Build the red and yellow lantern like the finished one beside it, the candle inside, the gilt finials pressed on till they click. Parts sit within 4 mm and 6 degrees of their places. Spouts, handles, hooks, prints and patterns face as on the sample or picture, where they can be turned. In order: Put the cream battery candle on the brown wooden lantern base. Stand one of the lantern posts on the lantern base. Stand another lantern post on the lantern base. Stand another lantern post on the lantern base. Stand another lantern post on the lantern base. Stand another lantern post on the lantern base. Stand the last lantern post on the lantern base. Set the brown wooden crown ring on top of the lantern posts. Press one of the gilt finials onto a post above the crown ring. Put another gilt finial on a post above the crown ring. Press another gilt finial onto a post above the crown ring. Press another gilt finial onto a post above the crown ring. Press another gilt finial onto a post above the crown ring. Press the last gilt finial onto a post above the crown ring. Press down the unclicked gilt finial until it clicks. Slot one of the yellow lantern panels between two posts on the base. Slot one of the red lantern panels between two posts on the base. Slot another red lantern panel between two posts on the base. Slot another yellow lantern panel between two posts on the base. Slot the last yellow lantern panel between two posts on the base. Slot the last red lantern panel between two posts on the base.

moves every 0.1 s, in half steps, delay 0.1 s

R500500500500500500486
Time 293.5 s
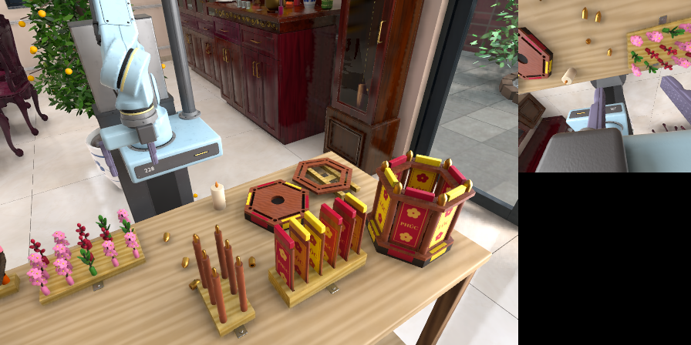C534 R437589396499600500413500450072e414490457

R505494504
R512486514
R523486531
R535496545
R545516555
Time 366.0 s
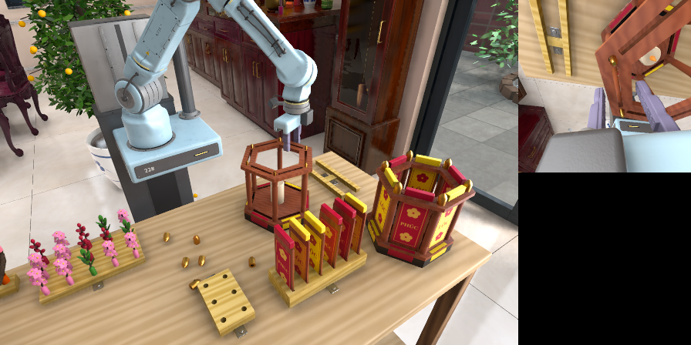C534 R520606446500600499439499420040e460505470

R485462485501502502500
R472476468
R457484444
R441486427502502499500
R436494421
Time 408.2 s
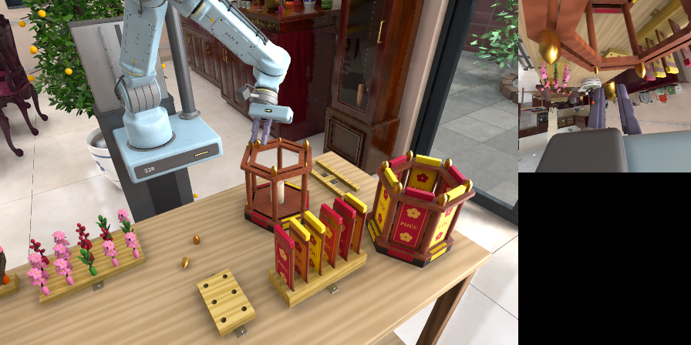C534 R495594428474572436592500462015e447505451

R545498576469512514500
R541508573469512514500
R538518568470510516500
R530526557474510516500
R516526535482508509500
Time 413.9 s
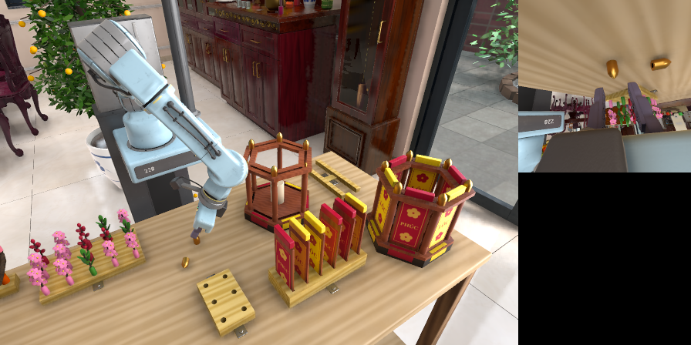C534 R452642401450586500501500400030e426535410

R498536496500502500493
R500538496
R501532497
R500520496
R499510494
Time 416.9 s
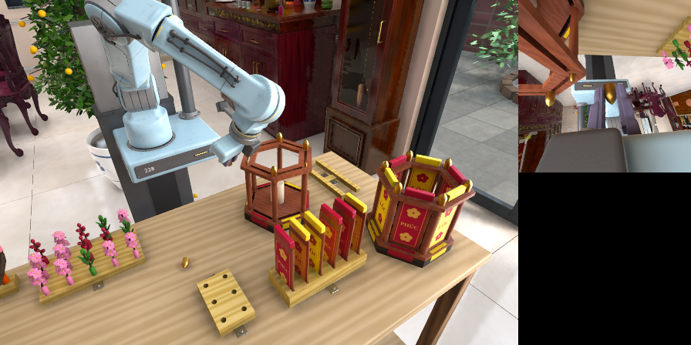C534 R481598417463587534432500427015e432518425

R535512520500518500500e516518492
R519520510499512498500
R509514504500506500500
hold
hold
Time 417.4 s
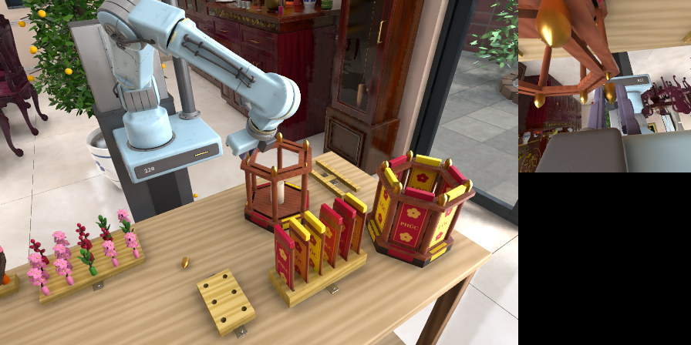C534 R488601421467586538423499436015e435521424

hold
hold
R498504501
R498510501501500497500
R499512498
R499514498500500500500
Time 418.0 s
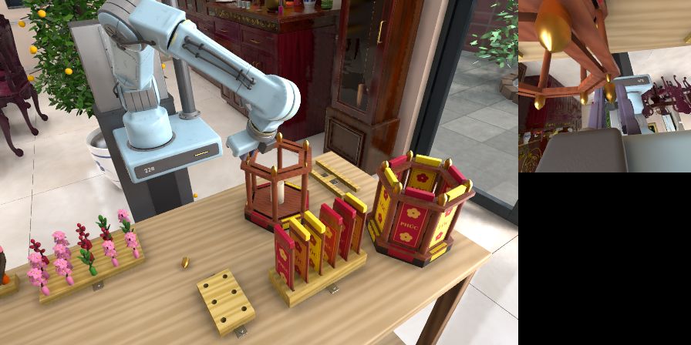C534 R488602421468587538423500436015e435521423

R500514500
R500518500
R500530500
R500540500
R500542500
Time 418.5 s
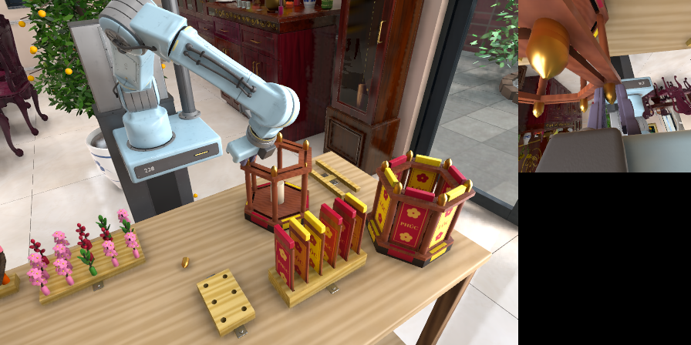C534 R488605421467586538423499436015e437523422

hold
hold
R497518499
R498506501501498497510
R498502501499500498508
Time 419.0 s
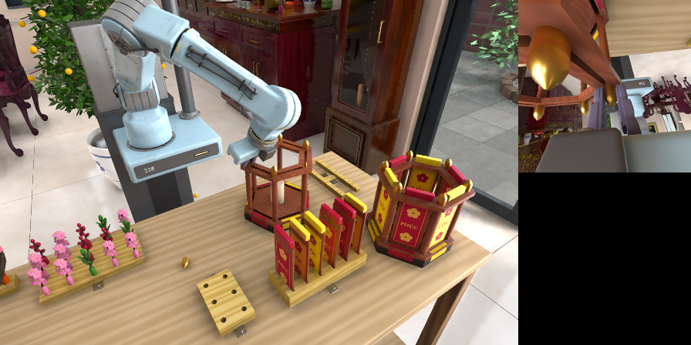C534 R488606421467586539424499436015e436523422

R500502500499500498500
R500502500
hold
R501498502
R504490503
R504466503
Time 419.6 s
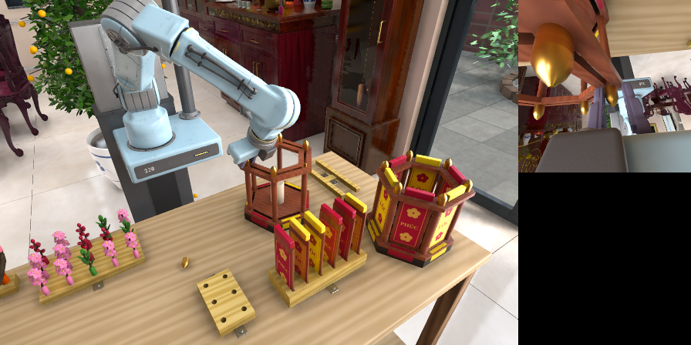C534 R488606421467586538423500436023e436523423

R500446500500500500507e486476512
R485454485503506501500
R469480467504512503500
R453500446507518505500
R442510433510524506500
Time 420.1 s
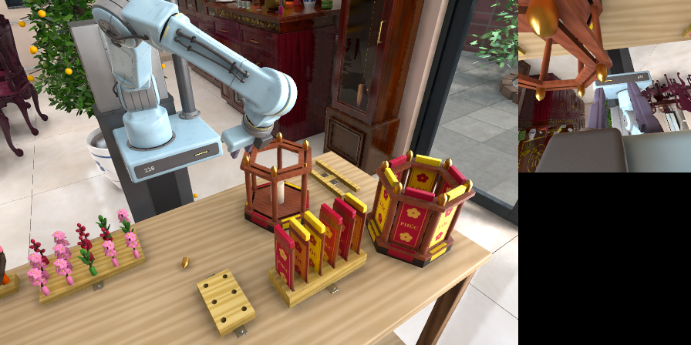C534 R484597417469585542420500440030e430520422

R439534431510526506500
R441556436510526506500
R450572443510526506500e469558451
R453584446510528506500e470568448
R455586449511526503500e472572451
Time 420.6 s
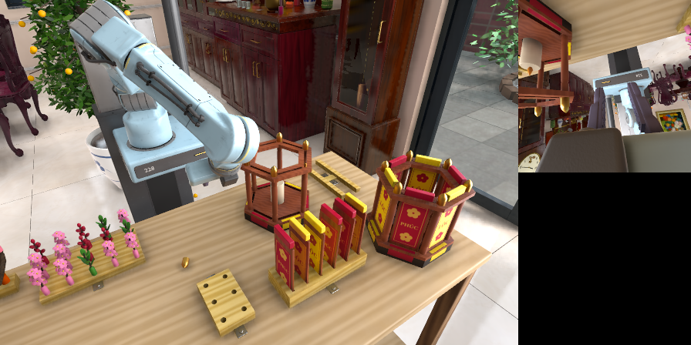C534 R469610399477579557407500462030e421533410

R455582449511526503500
R451576442511528503500
R448570439510528502500
R455566449510524502500
R465564460510520502500
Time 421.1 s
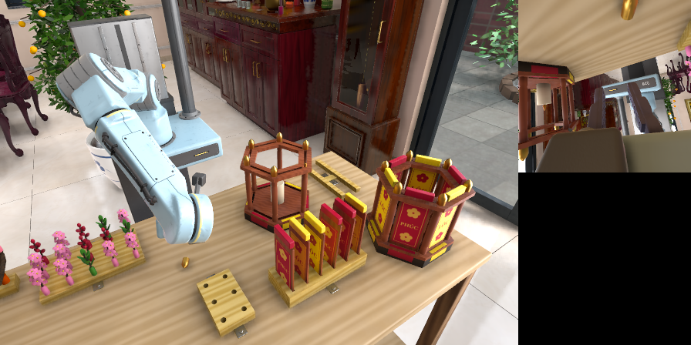C534 R455631384491572569401500487030e414553399

R481550476507516501500
R492536489504510500500
R498518496
R500506500500502500500
hold
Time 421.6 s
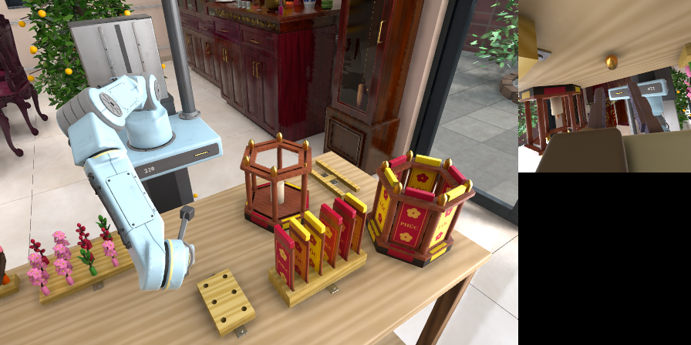C534 R452641379498568574400500497030e412562397

R500500500
R500504500
R498520501
R496536500500500500493
R497540499e497530495
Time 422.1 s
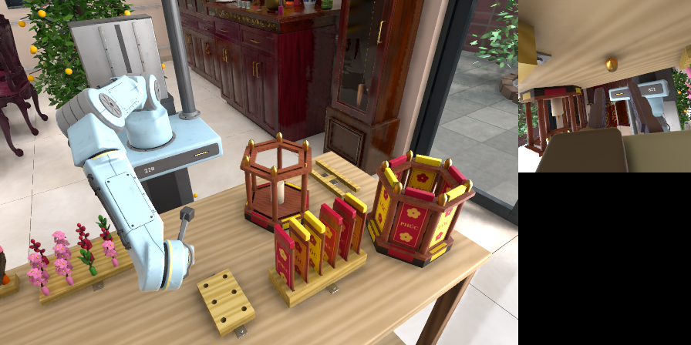C534 R451644379498568573400500498030e413565396

R497532499e495526496
R496522500
R494510501
hold
hold
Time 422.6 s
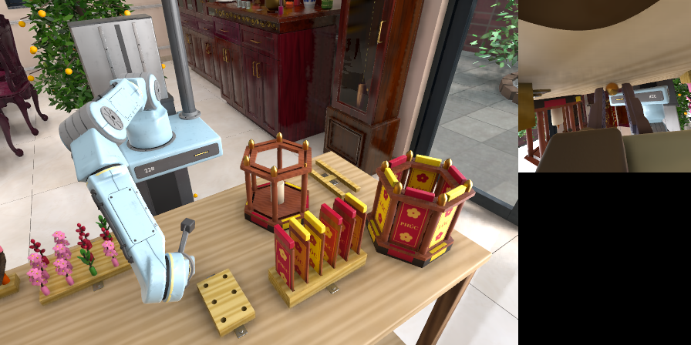C534 R450650379498568573400500498023e412568396

R500500500500500500477
hold
hold
hold
hold
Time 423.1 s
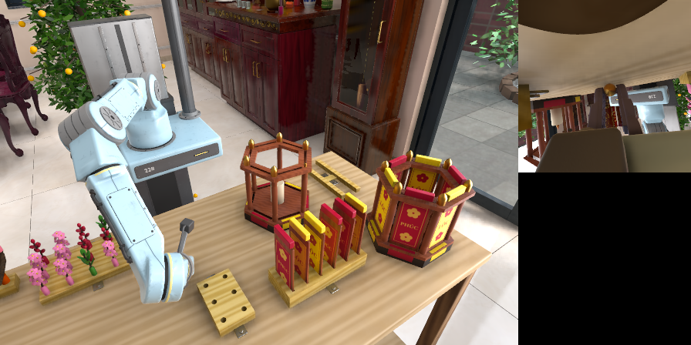C534 R450650379498568573400500498015e412568396

hold
R502496499
R500484500
R502472499498500501500
R508466503491500500500
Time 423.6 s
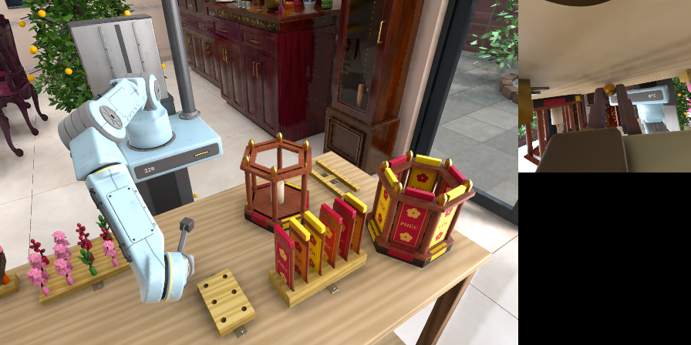C534 R450648379498568573400500498015e411566396

R520462503484500499500
R532452506475502500500
R547446507470502500500
R555442510466502500500e510416531
R558444512464502501500e513420534
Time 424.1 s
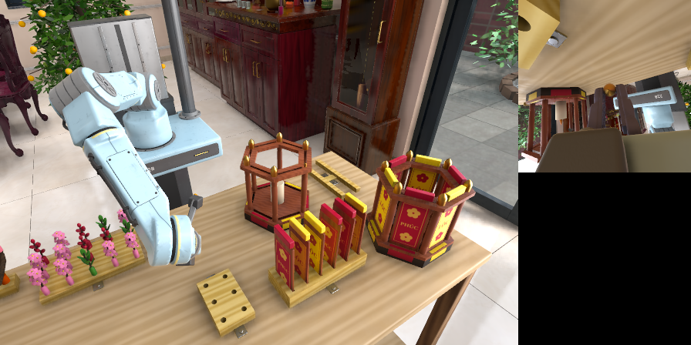C534 R459635381499582557400499499015e413546402

R559442514464504501500e521420541
R559442514466502500500
R560444516466502500500
R561446517464502501500
R562448519464502501500
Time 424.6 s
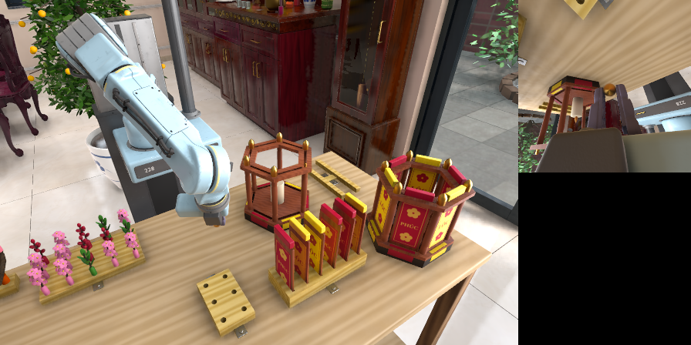C534 R475620385500596527400499502015e421526414

R563448521464502501500
R562450524464502501500
R563452525464502501500
R564456527464504501500e546462562
R565458533465504503500
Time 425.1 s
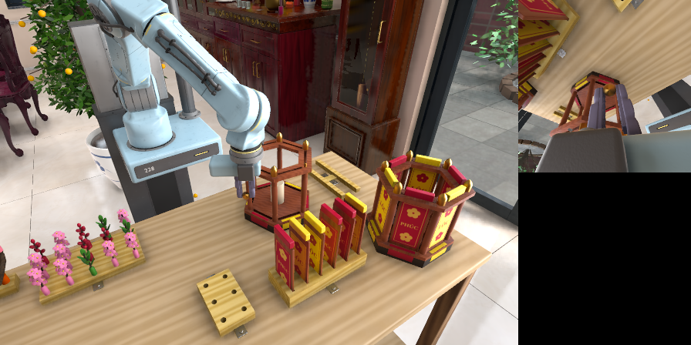C534 R493606391500600492400500504015e434512432

R564462536465502503500
R566464540462502502500
R566470544462502502500
R565476547465502503500
R562488549465504503500
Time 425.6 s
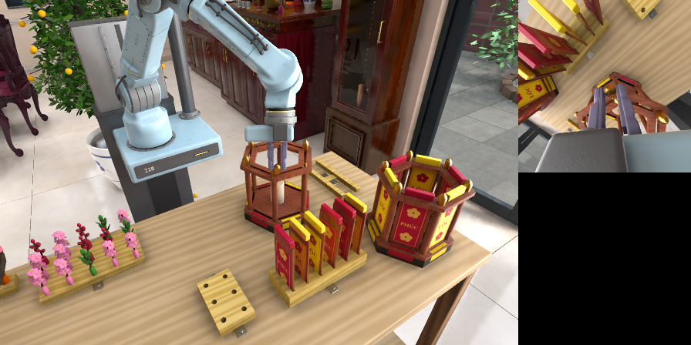C534 R511597402497591460400500506015e450507451

R561496551463504503500e561512560
R551510550468502503500
R538520539473502501500
R522522525480502501500
R511522512488500502500
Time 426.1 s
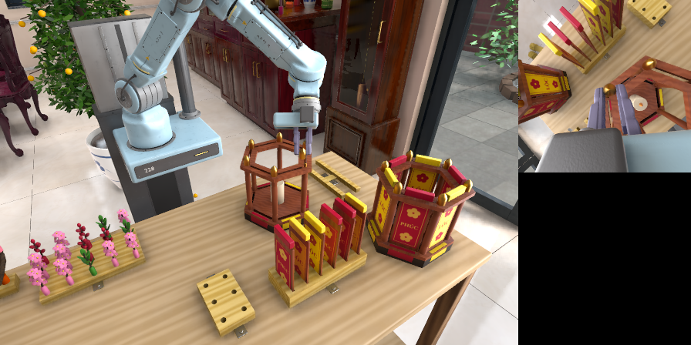C534 R524598414495576435400500508015e464512464

R504514503494500501500
hold
hold
hold
R500504500
R500508500
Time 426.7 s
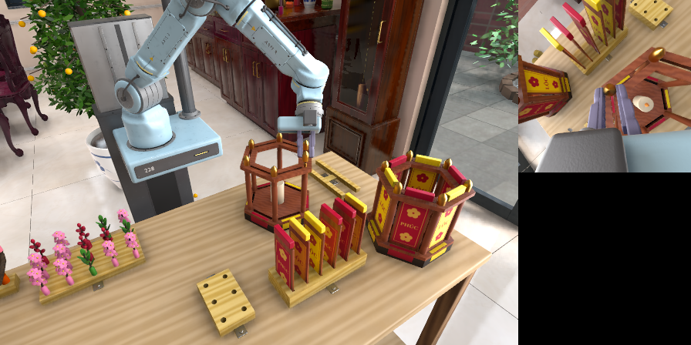C534 R525601415494573432400500509015e466513465

R500512500
R501514502
R501514502
R500516500
R500528500
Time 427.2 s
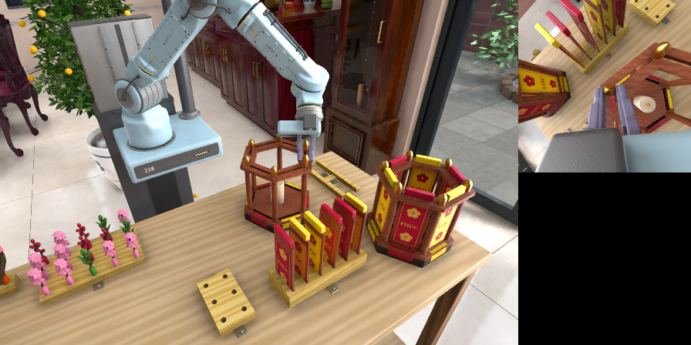C534 R525604415494573432400500509015e468515464

R500536500
R498538501
hold
hold
hold
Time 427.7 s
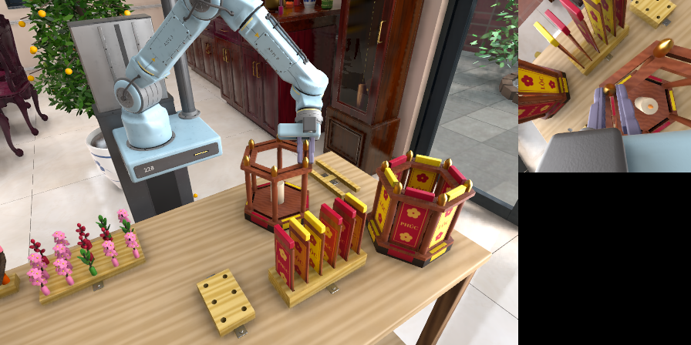C534 R525605415494571430400500508015e469516465

R501518497
R501506497507500501510
R500502496504500500508
hold
hold
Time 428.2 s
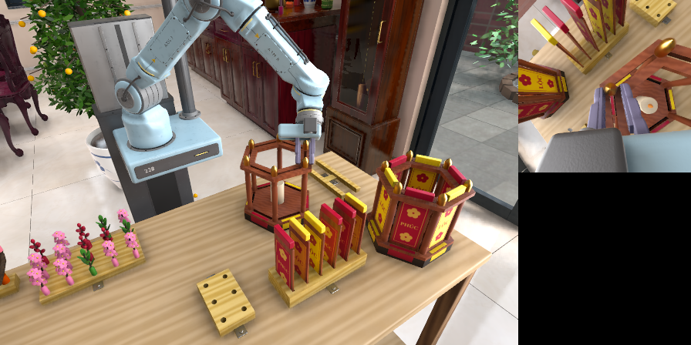C534 R525606415494572431400499508023e468515465

R500498500
R503496501
R504488500
R504466500
R500446500502500499500
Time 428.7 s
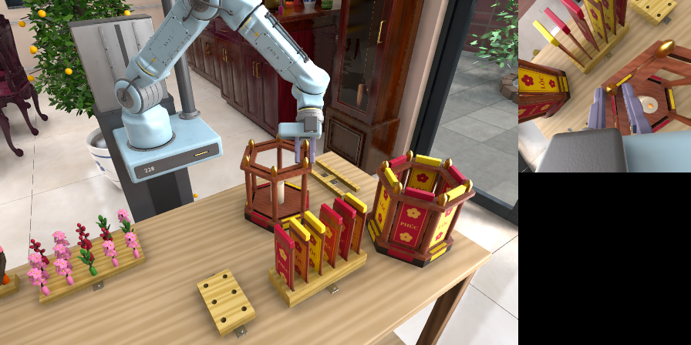C534 R526603415494573432400500509023e467514465

R500452504511492499500
R502470508520484499500
R501480515524480499500
R500482522526480502477
R500484530526478502500
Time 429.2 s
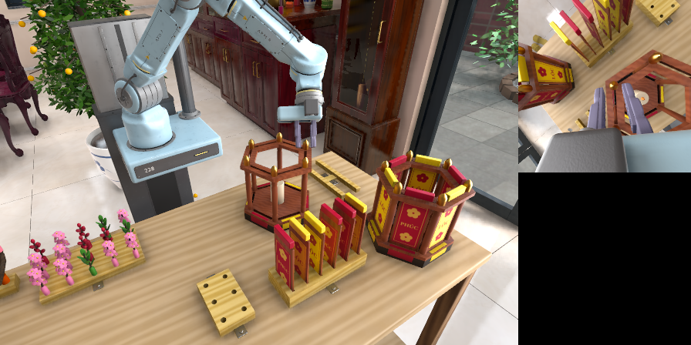C534 R526593418502582443400500497023e458507462

R501490531528476501500
R499494532529476503500
R497500533528478506500
R498506535526478507500
R498510535526478507500
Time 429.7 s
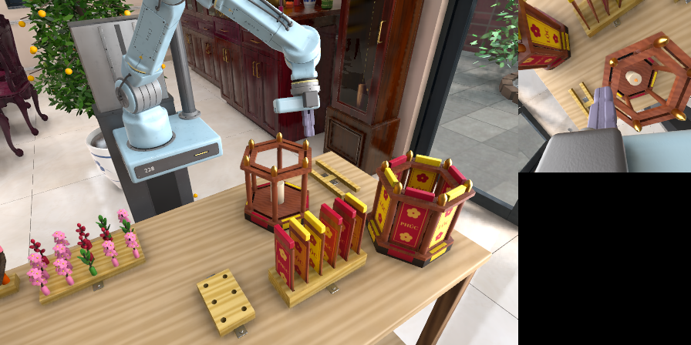C534 R526591427508594467403500475000e451505455

R496514531527478508500
R497518529526478511500
R497522524523480510500e502526461
R497524520523480510500e505528461
R496520509518484509500e507524471
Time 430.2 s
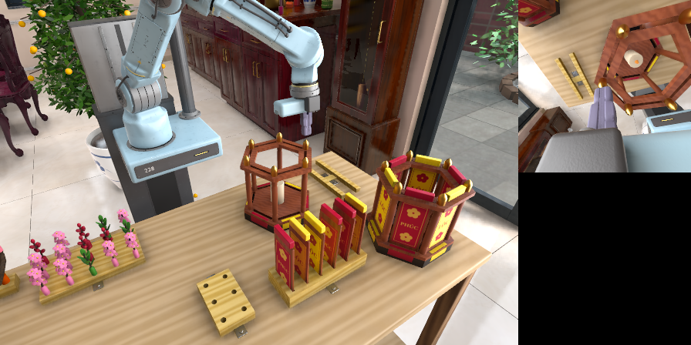C534 R525596435504600491410499456000e450510446

R499518507513488507500
R499524503
R500530500
R500532500500500500500
R498540501
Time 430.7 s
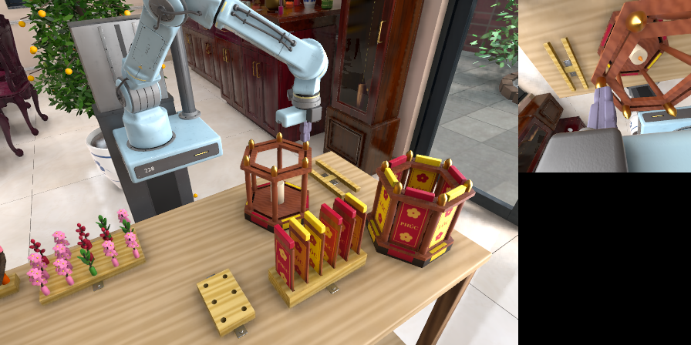C534 R525600436501600499414500450000e452513443

R499544498
hold
hold
hold
hold
R497524499
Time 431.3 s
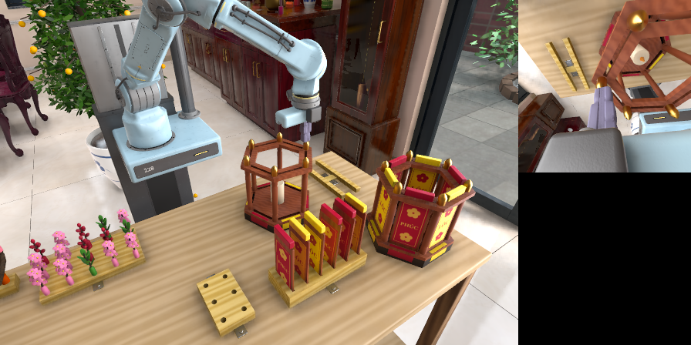C534 R525600436502600499414502450000e452514443

R497508499
R497492499
R499478498499500503523
R505466488497500499500
R514464470495500498500
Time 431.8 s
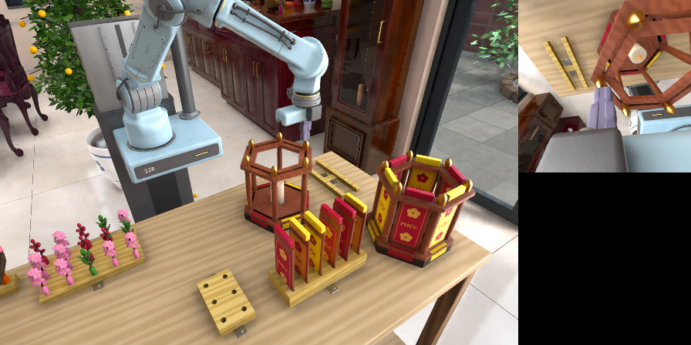C534 R525597435500600500414500450000e451512445

R524470447494500497500
R532480429490500494500
R537492415490500494500e521534475
R540500409490500494500e525546471
R541508406489502492500e531550472
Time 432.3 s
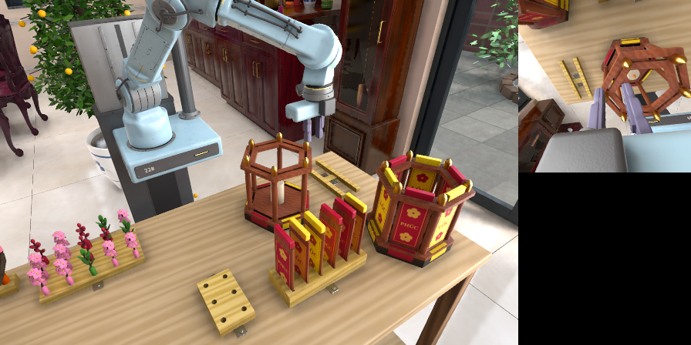C534 R533591417504600492414500450023e456519440

R541514411487500493500e533554476
R541520411487500493500
R540526413489500492500
R534530428490500494500
R527532440491500496500
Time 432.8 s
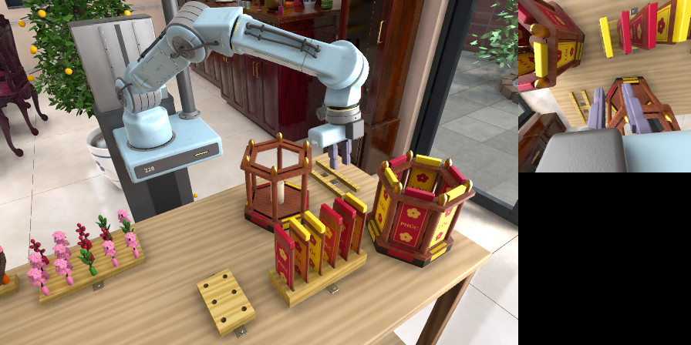C534 R544596393510598482414500450023e466536434

R518532461493500495500
R509526482
R503512494
hold
R500502500
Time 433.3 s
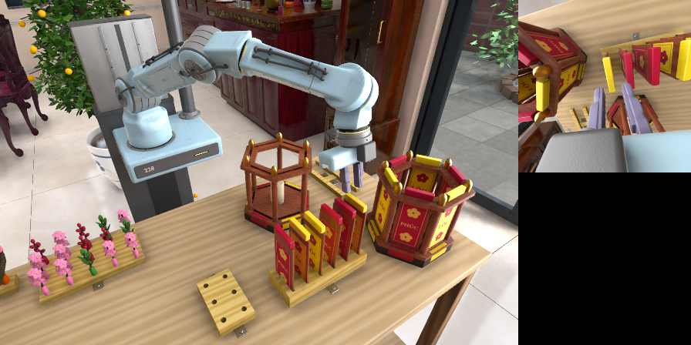C534 R547602386513597478414500450023e468543433

hold
R500504500
R501518502
R498532501499500498495
R498536501
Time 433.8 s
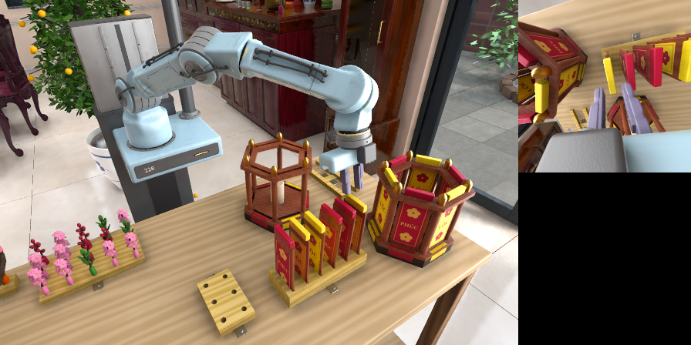C534 R547605386513597478414500450023e468543432

R498528501501500497500
R497518499
R494508497
hold
hold
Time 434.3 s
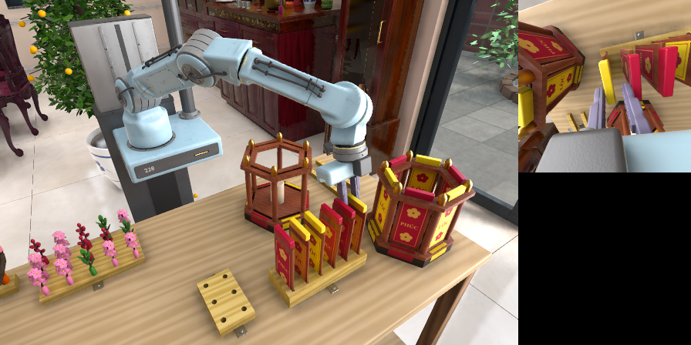C534 R546611386514597478414502450018e467543430

R500500500500500500482
hold
hold
hold
hold
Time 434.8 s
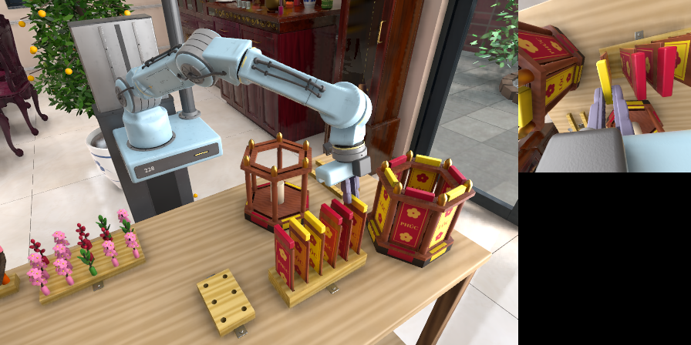C534 R546611386514597478414502450010e467543430

hold
R500498500
R500486500
R500470500
R500454500
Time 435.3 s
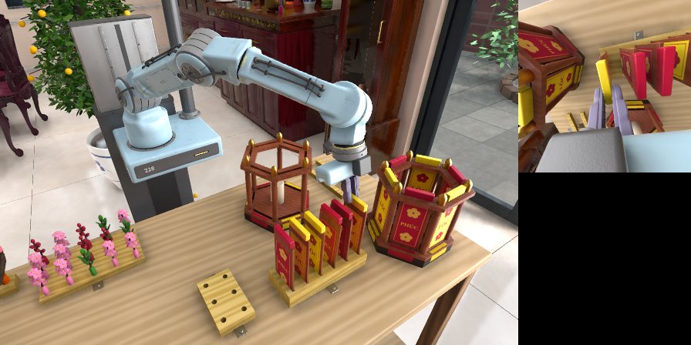C534 R546608386514597478414502450009e467542431

R498446501
R498446513500498500500
R494450528500494500500
R492442545501490502500e476450515
R485430558501488502500e469440519
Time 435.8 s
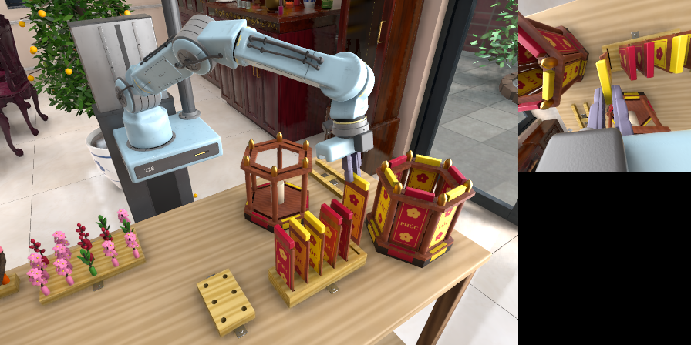C534 R545594390515597479415501447009e463533435

R482424564500486500500
R478424570500486500500
R477426571498486501500
R473426573498486501500
R467428574501486502500
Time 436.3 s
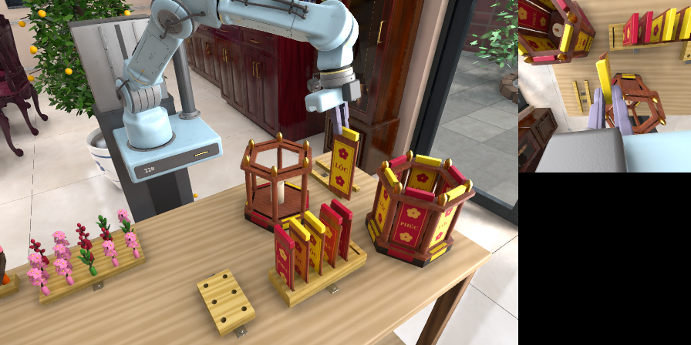C534 R540574408517596480423500437009e453514444

R462432574501486502500
R461440575501486502500
R456446580500486500500
R448456582500486500500e438448542
R443470580501486502500
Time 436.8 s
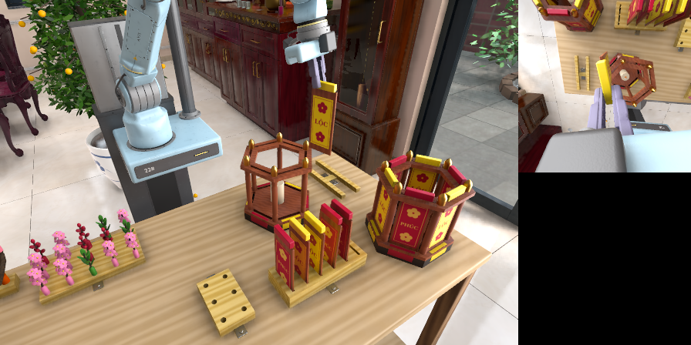C534 R529557429519596482432500427009e437498456

R445492572501488502500
R451510562500490500500
R467520540500492500500
R483522518501494502500
R494516506
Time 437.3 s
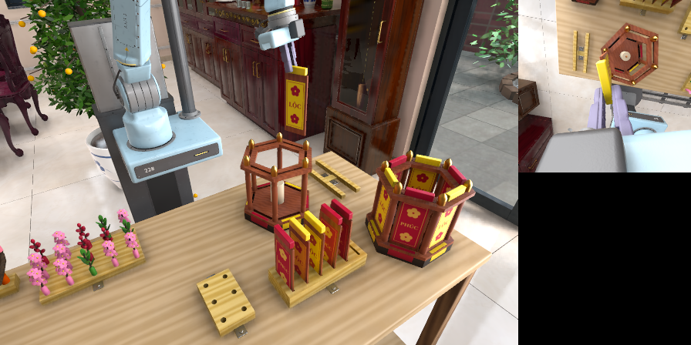C534 R516558445520597484439499421009e427490465

R498506501500500500500
hold
R500498500
R500500500
R501504502
R503514501
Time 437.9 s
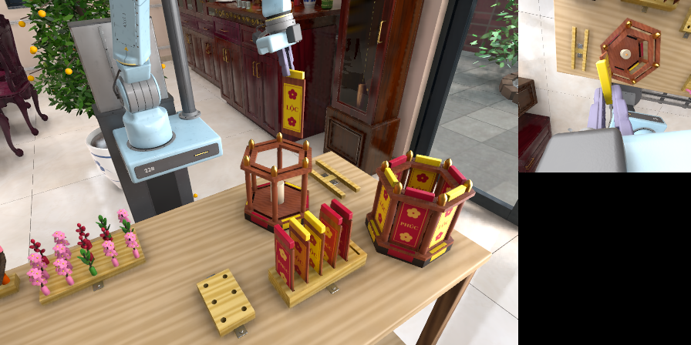C534 R516559445520597484439499420009e427490465

R502528499
R500538500
R500534500
R500524500
R500514500
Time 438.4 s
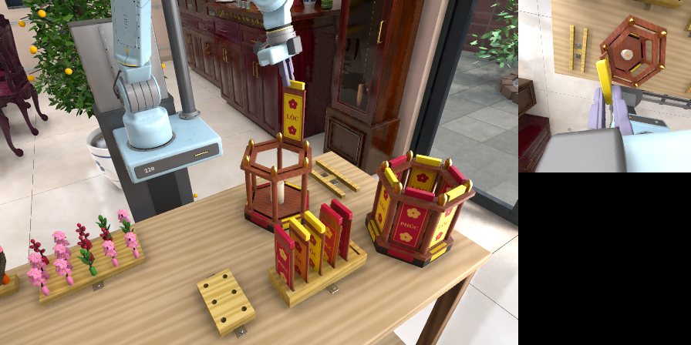C534 R516567446520597484440500420009e429492463

R500504500
hold
hold
R500520500
R500544500
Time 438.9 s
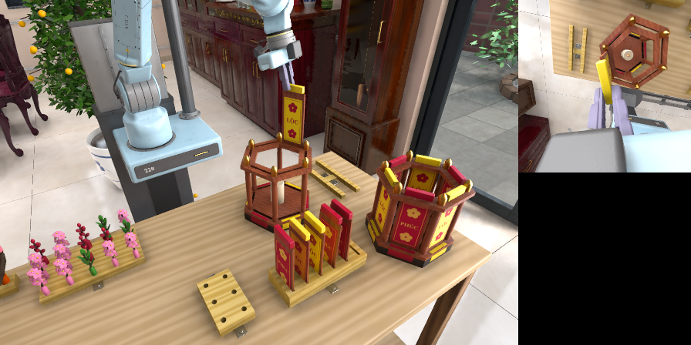C534 R516570446520597484439499420009e430492462

R500564500
R500574500
R500580500e526520473
R500580500
R499578498
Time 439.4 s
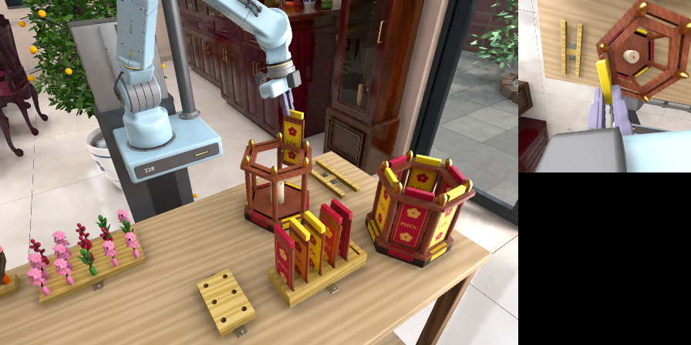C534 R516590446520597484440500420009e437497456

R500568500
R498554501
R498538501
R500524500
R500518500
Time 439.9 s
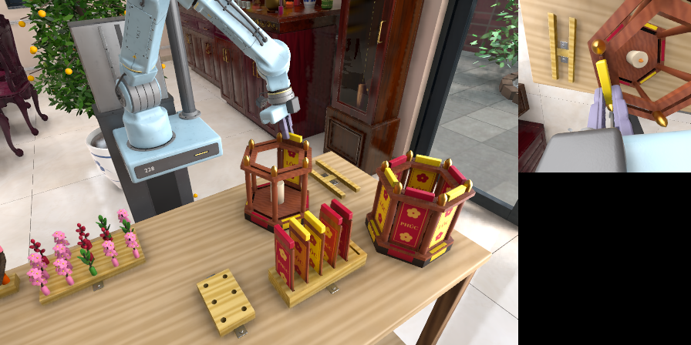C534 R516603446520597484440500420009e443501454

R500516500
R500516500
R500510500
R500504500
hold
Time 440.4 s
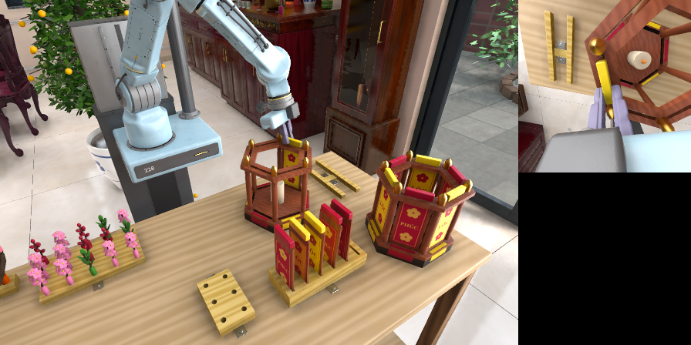C534 R516606446520597484440500420009e445502454

hold
R500502500
R501502502500500500510
R501500502500500500508
hold
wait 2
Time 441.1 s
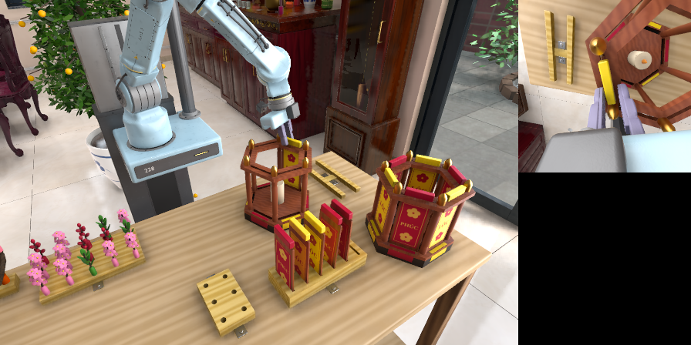C534 R516606446520597484440500420017e445502454

R503496501
R504490503
R502472504
R502456499500500500505
R504456486500504500500
